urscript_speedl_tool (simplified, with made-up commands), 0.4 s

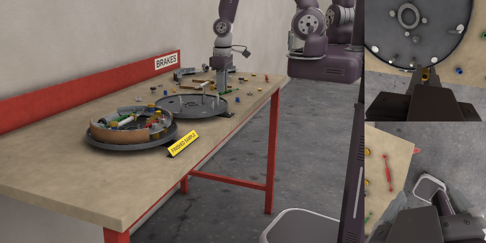R 580 261 1850, -1 100 0, 100 1 6, 94. L 142 331 1351, 0 100 2, 45 -1 89, 18. Base. Camera 1269, -1 32 95, 100 2 0

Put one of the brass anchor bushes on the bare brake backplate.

right: speedl(in_tool([-0.001, -0.001, -0.001, 0.00, 0.00, 0.00]), a=5)
right: rq_move(0)
left: speedl(in_tool([0.005, -0.074, 0.010, 0.00, 0.00, 0.00]), a=5)
left: rq_move(255)
set_base([0.000, 0.000, 0.000])
